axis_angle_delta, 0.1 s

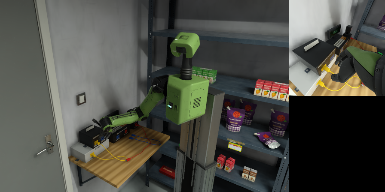R 361 -478 188, 32 -28 -90, -82 -56 -11, 35, tips 15 22 124, 21 72 125, 4 72 125, -13 72 122. Base. Camera 861 789 1057, -52 -76 -38, -83 56 1

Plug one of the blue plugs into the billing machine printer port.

position: -0.9 0.0 -0.2; rotation: -0.05 0.60 0.80 1.5; gripper: 3.5; thumb: 0.0 0.0 0.0; index: 0.0 0.0 0.0; middle: 0.0 0.0 0.0; ring: 0.0 0.0 0.0
base: 0.0 0.0 0.0
